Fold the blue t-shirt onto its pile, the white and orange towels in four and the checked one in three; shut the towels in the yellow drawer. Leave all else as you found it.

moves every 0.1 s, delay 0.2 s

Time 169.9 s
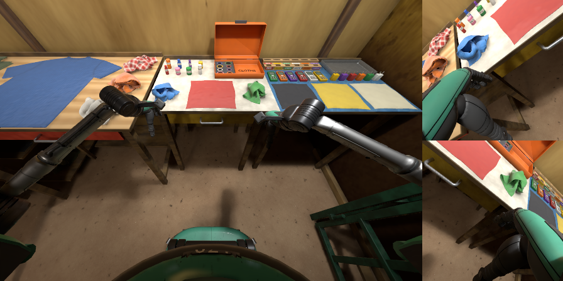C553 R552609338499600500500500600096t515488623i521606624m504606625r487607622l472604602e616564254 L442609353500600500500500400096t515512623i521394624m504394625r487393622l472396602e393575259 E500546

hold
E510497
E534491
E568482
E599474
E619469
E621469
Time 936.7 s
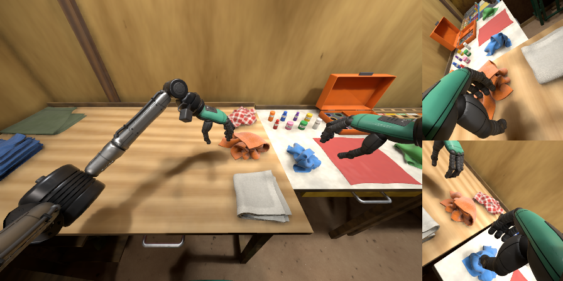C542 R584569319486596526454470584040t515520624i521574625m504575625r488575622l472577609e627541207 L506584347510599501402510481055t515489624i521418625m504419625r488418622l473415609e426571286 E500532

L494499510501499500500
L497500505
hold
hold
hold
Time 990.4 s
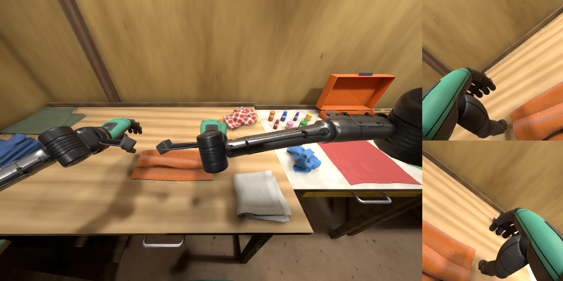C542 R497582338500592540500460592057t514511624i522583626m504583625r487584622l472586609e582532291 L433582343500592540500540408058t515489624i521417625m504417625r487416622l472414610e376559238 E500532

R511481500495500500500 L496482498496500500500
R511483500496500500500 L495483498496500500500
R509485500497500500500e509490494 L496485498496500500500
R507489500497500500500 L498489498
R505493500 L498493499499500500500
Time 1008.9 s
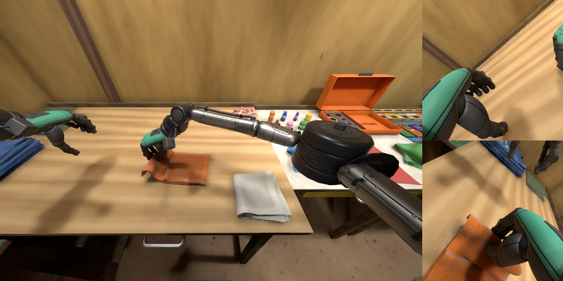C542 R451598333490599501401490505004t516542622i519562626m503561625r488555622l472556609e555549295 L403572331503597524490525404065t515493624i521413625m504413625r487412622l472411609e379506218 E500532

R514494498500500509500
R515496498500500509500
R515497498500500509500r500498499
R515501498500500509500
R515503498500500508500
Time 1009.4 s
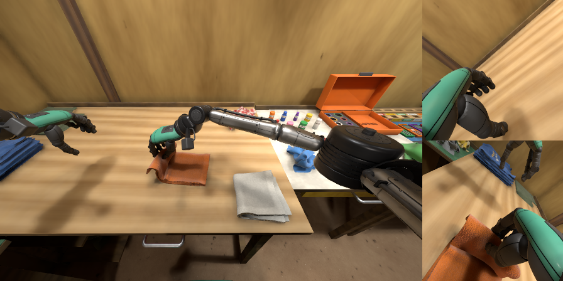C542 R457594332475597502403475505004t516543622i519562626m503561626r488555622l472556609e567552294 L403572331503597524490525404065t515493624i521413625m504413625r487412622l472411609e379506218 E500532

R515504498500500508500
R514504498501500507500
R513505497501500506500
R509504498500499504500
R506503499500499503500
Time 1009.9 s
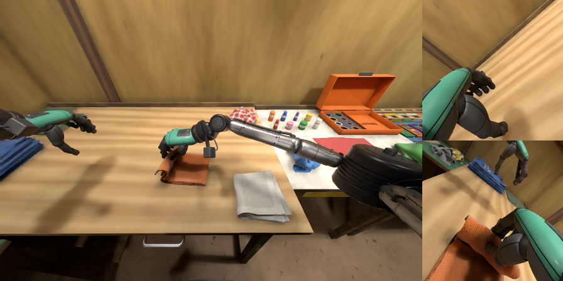C542 R465595331461592502408461505004t516543622i519562626m503561626r487555622l472556609e578560289 L403572331503597524490525404065t515493624i521413625m504413625r487412622l472411609e379506218 E500532

R502501500500500502500
hold
hold
hold
hold
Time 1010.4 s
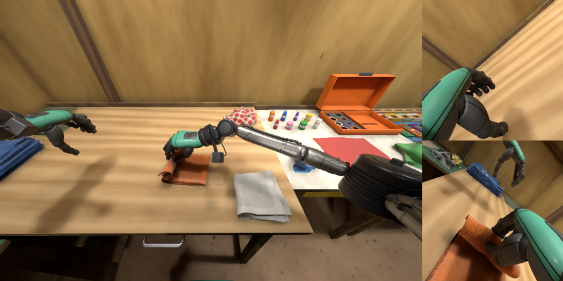C542 R467596331457590503410456504003t516543621i519562626m503561626r487555622l472556609e581563287 L403572331502597524490525404065t515493624i521413625m504413625r487412622l472411609e379506218 E500532

hold
R502500499
R503501499500500501500
R506503499500500502500
R507505499500500503500
R508506499500500503500
R508506500500500503500
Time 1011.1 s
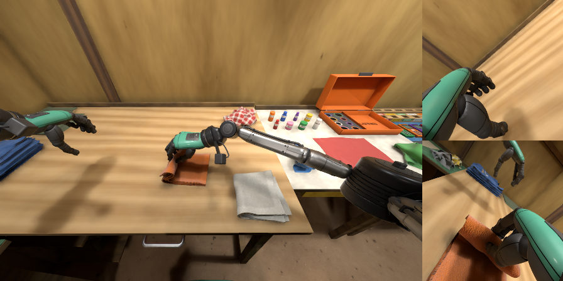C542 R469597330455589503411455505003t516543621i519562626m503561626r487555622l472556609e583564286 L403572331502597524490525404065t515493624i521413625m504413625r487412622l472411609e379506218 E500532

R507507500
R506507500e504501498
R504505500
R503503500
hold
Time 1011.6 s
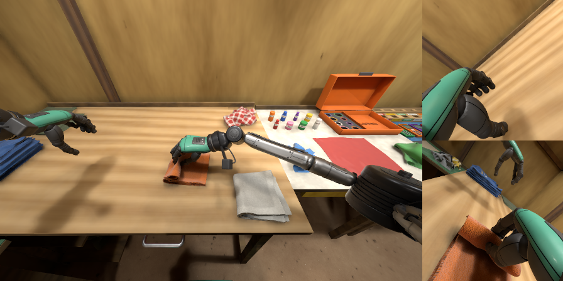C542 R473600330452588503412452504003t516543621i519562626m503561626r487555622l472556609e585567283 L403572331502597524490525404065t515493624i521413625m504413625r487412622l472411609e379506218 E500532

hold
hold
R501499500500500496500
R501499500499500491500t502519491i501481493m501491496r500501500l500502500
R501499499499500488500t500502499i501492497m501498498r500506500l500507500
R501499500499500487500t499491503i501498499m501500500
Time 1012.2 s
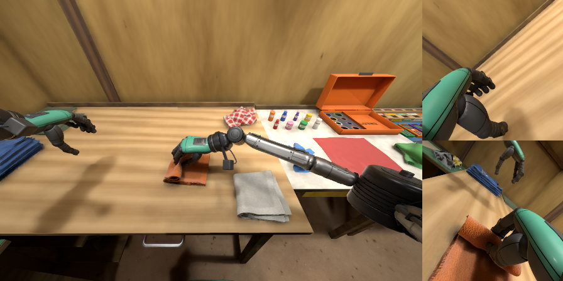C542 R473601330454589503411454505003t516543621i519562626m503561626r487555622l472556609e586566283 L403572331502597524490525404065t515493624i521413625m504413625r487412622l472411609e379506217 E500532

R501499500499500487500t498484503i500505499m500506500r501508499l500509500
R501499500500500487500t498489502i500500499m500501500r500504500l500504500
R502499500500500487500t498487500i500506499m500506499r500507500l500507500
R502499500500500489500t499497500i500501500m500501500r500503500l500502500
R502499500499500491500t500495500i500506500m500506500r500507500l500507500
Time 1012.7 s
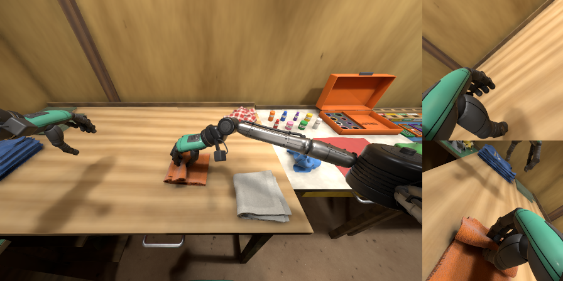C542 R475601330476597501403476505020t515530625i521565625m504565626r488563621l472565609e582556289 L403572331502597524490525404065t515493624i521413625m504413625r487412622l472411609e379506217 E500532

R502500500499500492500t501500500i500503500m500503500r500503500l500503500
R503500499500500493500t501494500i500508500m500508500r500508500l500509500
R504500499500500494500t500499500i500502500m500502500r500502500l500502500e497489503
R505500499500500494500t500494500i500506500m500506500r500506500l500506500
R507500500500500495500t500498500i500501500m500501500r500502500l500502500
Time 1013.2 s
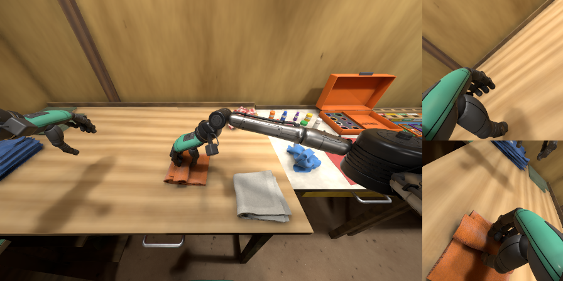C542 R477602330493600500400493505032t515524625i521570625m504570625r488570622l472572609e578551291 L403572331502597524490525404065t515493624i521413625m504413625r487412622l472411609e379506217 E500532

R509501499500500497500t500493500i500507500m500507500r500507500l500507500
R511502499t500498500i500502500m500501500r500502500l500502500
R513501499t500493500i500508500m500506500r500506500l500506500
R514500500t500498500i500503500m500501500r500502500l500501500
R515500499t500493500i500509500m500507500r500507500l501505500
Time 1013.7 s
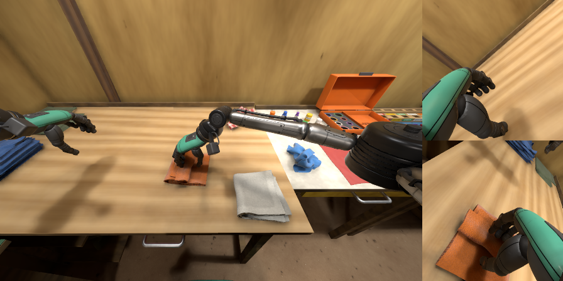C542 R481602330500600500400500505046t515517625i521578625m504578625r488578622l472580610e579548292 L403572331502597524490525404065t515493624i521413625m504413625r487412622l472411609e379506217 E500532

R516500499t500498500i500503500m500503500r500502500l500502500
R517500499t500493500i500508500m500509500r500507500l500507499
R517500499t500497500i500503500m500505500r500502500l500503500
R517500499t500492500i500509500m500510500r500507500l501505499
R516500499t500493500i500508499m500509499r500507500l501504499
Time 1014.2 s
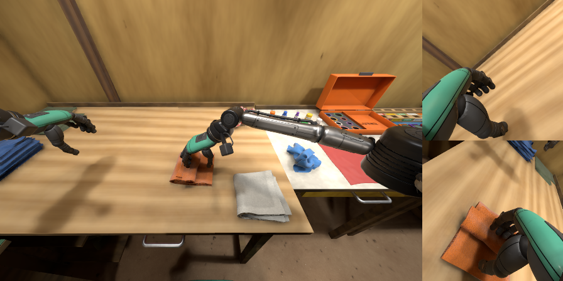C542 R489602330500600501400500505059t515511625i521586625m504584625r487583622l472585610e586548289 L403572331503597524490525404065t515493624i521413625m504413625r487412622l472411609e379506217 E500532

R515500499i500507499m501508499
R514500499l500503499e510496495
R514498499l499502499
R513495499i500496501m500499501
R512495499i500495501m499496501l500501500
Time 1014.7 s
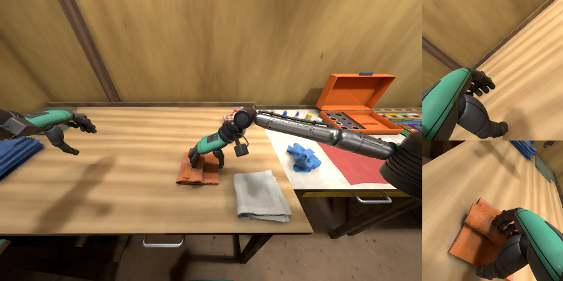C542 R497602329500600500400500505080t515502625i521597624m504597624r487592622l473592608e593548285 L403572331503597524490525404065t515493624i521413625m504413625r487412622l472411609e379506217 E500532

R511495499i500495501m499495501l500501500
R511495500
R509494500m500497500
R506496500
hold
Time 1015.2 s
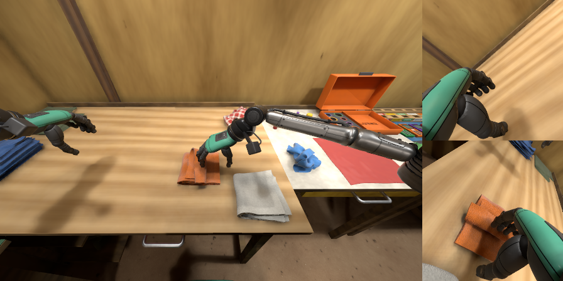C542 R504600329500600501400500505076t515502625i521592625m504593626r487592622l473593608e597547282 L403572331502597524490525404065t515493624i521413625m504413625r487412622l472411609e379506217 E500532

hold
hold
R498498500t500499500r500498500l500499500
R497495501t501507500i500497500m500498500
R495490504500499502500t500501500i500498500r500499500
R493488506t500504500i500498500r500495500l499499500
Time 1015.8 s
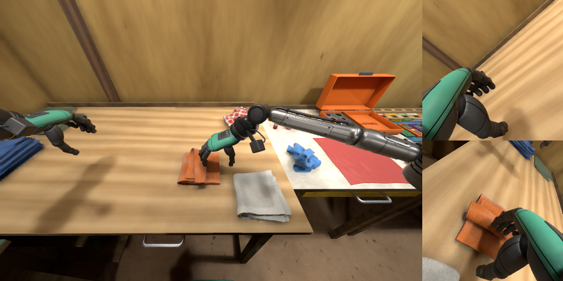C542 R505599329500600500400500505075t515502625i521592626m504592625r487592622l473592608e598546282 L403572331502597524490525404065t515493624i521413625m504413625r487412622l472411609e379506217 E500532

R490488508500499502500t501514499i500492500m500494499r500494500l499498500
R487489509500499502500t500503500i500496500m500495500r500496500l499498500
R484492510500499502500t500503500i500492500m500491500r500495500l499500499
R483495511500499502500t499502500m500495501r500495500l499502499
R482496512500499502500t500503500m500495500l499503498
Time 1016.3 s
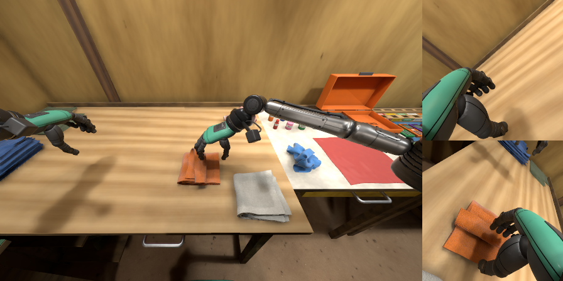C542 R501593332497600500400497503057t516513624i521585626m504586625r487586622l473584611e594546285 L403572331502597524490525404065t515493624i521413625m504413625r487412622l472411609e379506217 E500532

R481497512500499502500t500503500i500496500m500497500r500496500l499504498e482499509
R480497512501499502500t501506499i500496499m500497499l499500498e481498509
R481497512501499502500t501518497i500489499m500494499l499499498e481500508
R482497511500499502500t500502500i500498500m500499500l499503498e481501507
R484498509500499502500t499496501i500502501l499500499
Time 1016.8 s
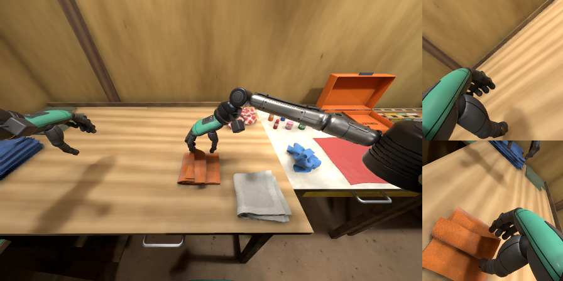C542 R490591339493600500400493501049t515515625i521578625m504579625r488580622l473583611e584546290 L403572331502597524490525404065t515493624i521413625m504413625r487412622l472411609e379506217 E500532

R489499507l500499500
R494500505t500495500i500503500
R497499502m500501500
hold
hold
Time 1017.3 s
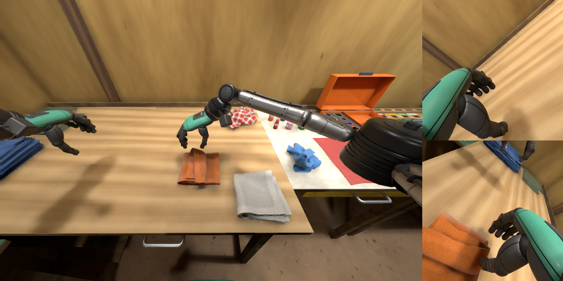C542 R483591343491600500400491500047t515516625i521578626m504578625r488579622l472581609e576546293 L403572331502597524490525404065t515493624i521413625m504413625r487412622l472411609e379506217 E500532

hold
R500501500500500499500t500498500i500502500m500502500r500502500l500502500
R499502501500500496500
R498504502500500492500
R497506502500500489500
R496508502500500487500
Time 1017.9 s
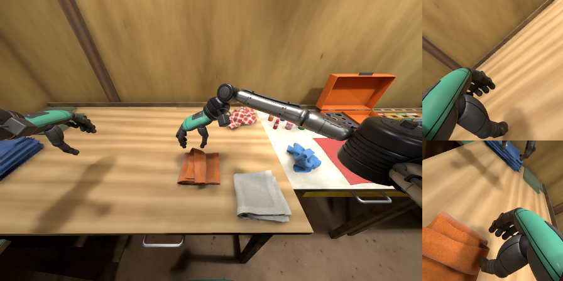C542 R483591343493600500400493500051t515514624i521579625m504580625r488581622l472582609e575546293 L403572331502597524490525404065t515493624i521413625m504413625r487412622l472411609e379506217 E500532

R497509502500500486500
R498510503501500487500
R498511502501500488500
R499512501500500491500
R499510501500500494500
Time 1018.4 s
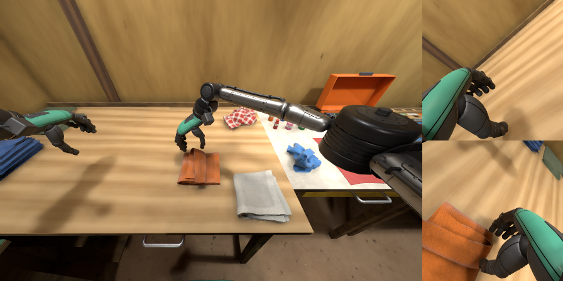C542 R482596345516599500401516500052t515513624i521580625m504580625r488581622l472583609e564542296 L403572331502597524490525404065t515493624i521413625m504413625r487412622l472411609e379506217 E500532

R500509500500500496500
R500505500500500497500
R501502500
hold
R500500499
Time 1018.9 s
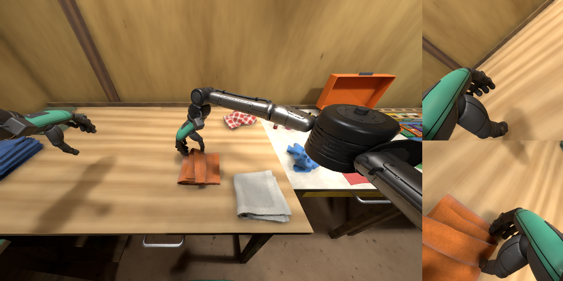C542 R482601345527596500404527500052t515513624i521580625m504580625r488581622l472583609e557542296 L403572331502597524490525404065t515493624i521413625m504413625r487412622l472411609e379506217 E500532

hold
R500500500t500503500i500498500m500497500r500497500l500498500
Rt500505500m500499500r500494500l500494500
R501500500t500502500i500498500m500498500r500498500l500499500
R502499500t500502500r500495500l500495500
R503499500t501510499i500494500m500497500r500496500l500496500e503496500
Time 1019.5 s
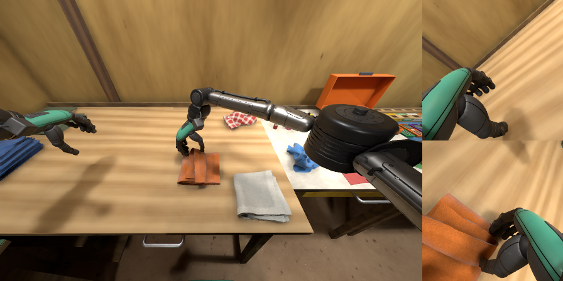C542 R482601345528596500404528500048t515515624i521579625m504579625r488579622l472581609e557542296 L403572331502597524490525404065t515493624i521413625m504413625r487412622l472411609e379506217 E500532

Rt500501500i500498500m500498500r500497500l500499500
R502500500t500504500i500495500m500495500r500495500l500496500
R502500500t499502501i500495500m500495500l500496500
R502500500m500495500r500494500l500496500
R502500499t500504500i500495500m500495500l500495500
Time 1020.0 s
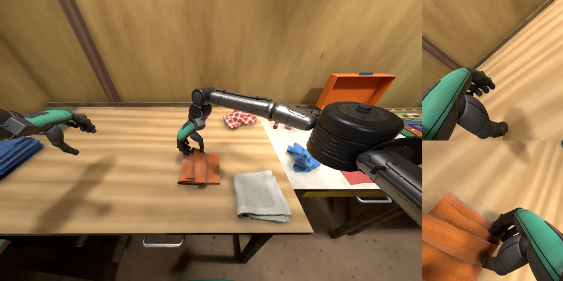C542 R483601345528596500404528500040t515521624i521575625m504576625r488573622l472577609e558541296 L403572331502597524490525404065t515493624i521413625m504413625r487412622l472411609e379506217 E500532

R502500499t500505500i500495500m500495500r500494500l500495500
R502499500t500505500i500495500m500495500l500495500
R502499500t500505500i500495500m500495500r500494500l500495500
Rt500505500i500495500m500495500l500495500
R502500500t500505500i500495500m500495500r500495500l500494500
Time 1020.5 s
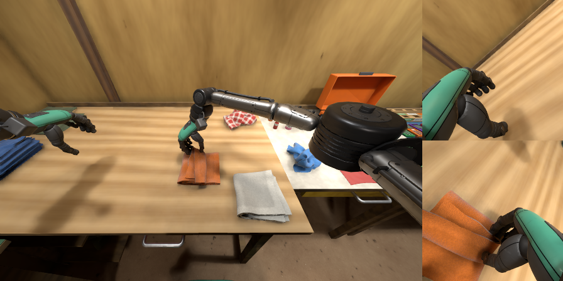C542 R484601345528596500404528500025t515527625i521566626m504568625r488565622l472568609e559541296 L403572331502597524490525404065t515493624i521413625m504413625r487412622l472411609e379506217 E500532

R502500500t500505500i500494500m500495500l500495500
R502500500t500505500i500494500m500495500r500495500l500494500
R502500500t500505500i500494500m500495500r500494500l500494500
R502499500t500506500i500494500m500495500r500494500l500494500
Rt500506500i500493500m500495500r500494499l500494500
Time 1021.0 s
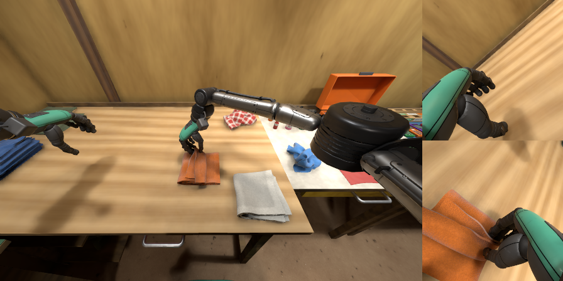C542 R485601345528596500404528500011t515534625i521559626m504560625r488559622l472560610e560541296 L403572331502597524490525404065t515493624i521413625m504413625r487412622l472411609e379506217 E500532

Rt500507499i500492499m500494500r500494499l500494500
Rt500509499i500491498m500494500r500494500l501494500
Rt499505498i499494498m500493499
Rm500492498
Rt501517494i498489496m501494497
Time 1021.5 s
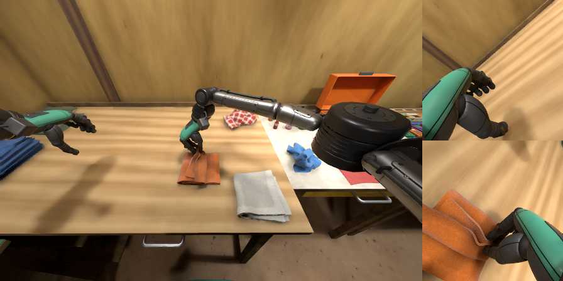C542 R486601345528596500404528500004t516535626i522554627m504555627r487549622l472551610e561541296 L403572331502597524490525404065t515493624i521413625m504413625r487412622l472411609e379506217 E500532

R500500499t503531488i498483493m501492495
Rt505542480i498476490m501490494
hold
Rt506540480m501489494
Ri499476489m502489494
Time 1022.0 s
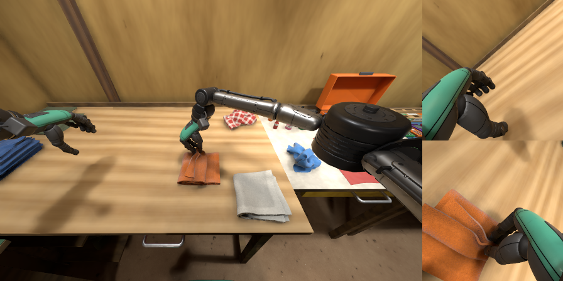C542 R486601345528596500404528500001t514537625i519554626m504553626r487547622l473549610e561541296 L403572331502597524490525404065t515493624i521413625m504413625r487412622l472411609e379506217 E500532

hold
hold
hold
R501498500500500501500
R503496500500500503500
R505493500500500506500
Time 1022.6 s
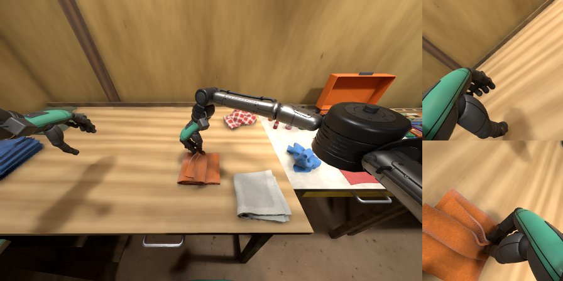C542 R486601345528596500404528500000t515537626i521553626m504552626r487547622l473549610e561541296 L403572331502597524490525404065t515493624i521413625m504413625r487412622l472411609e379506217 E500532

R506491499500500508500
R508490499500500510500
R508489500500500511500
R509490500500500512500
R509491500500500512500
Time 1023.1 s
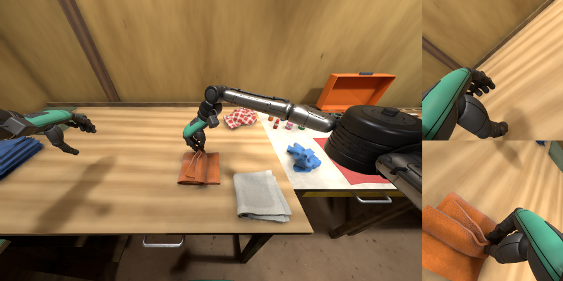C542 R488597345516599500401516500000t515538625i521553626m504553626r487547622l473549610e569542295 L403572331503597524490525404065t515493624i521413625m504413625r487412622l472411609e379506217 E500532

R510493500500500513500
R511495499500500514500
R512497499500500515500e522514490
R512498500500500515500e520514489
R512500500500500515500e518516488
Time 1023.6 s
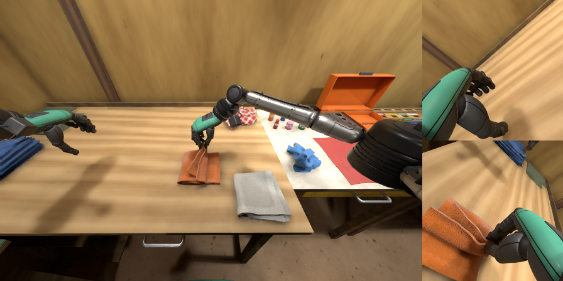C542 R492593345493600501400493500000t515538625i521554627m504553627r487547622l473549610e581547291 L403572331503597524490525404065t515493624i521413625m504413625r487412622l472411609e379506217 E500532

R512501500499500515500e516518488
R511501500500500514500
R510501500500500513500
R507501500500500510500
R505501500500500506500
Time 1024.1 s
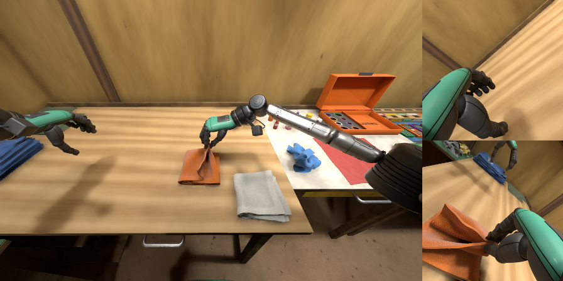C542 R497593345466594500406466500000t515539625i521554627m504554627r487547622l473549610e591556284 L403572331503597524490525404065t515493624i521413625m504413625r487412622l472411609e379506217 E500532

hold
hold
hold
hold
R501501499500499501500
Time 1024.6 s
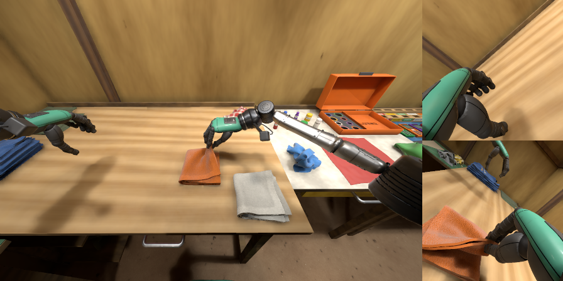C542 R499593345457590501410457500000t515539625i521555627m504554627r487547622l473549610e593560282 L403572331502597524490525404065t515493624i521413625m504413625r487412622l472411609e379506217 E500532

R502502499
R503505499500500502500
R505506499500500503500
R507508499500500504500
R507508499500500505500
R507510498500500504500
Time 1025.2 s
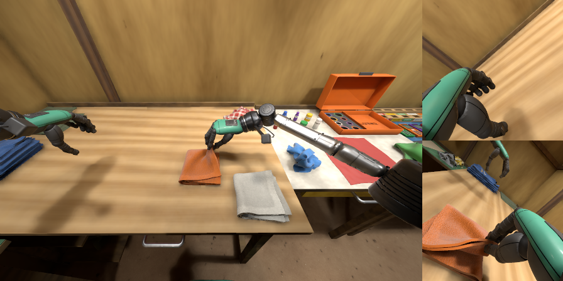C542 R500595345454589500411454500000t515539625i521555627m504554627r487547622l473549610e593562281 L403572331502597524490525404065t515493624i521413625m504413625r487412622l472411609e379506217 E500532

R506509499500500504500
R506509499500500504500
R506510499500500504500
R505508499500500503500
R504508499500500503500
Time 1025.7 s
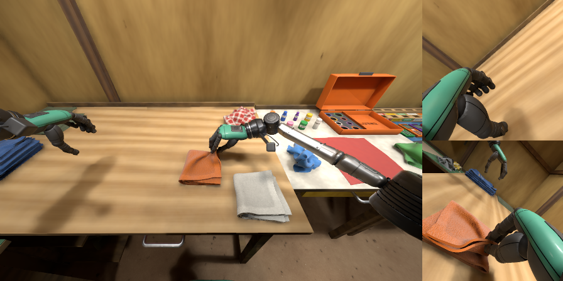C542 R503599344448585500415448500000t515540625i521555627m504554627r487547622l473549610e595567278 L403572331502597524490525404065t515493624i521413625m504413625r487412622l472411609e379506217 E500532

R503506499
R502504499
hold
hold
hold
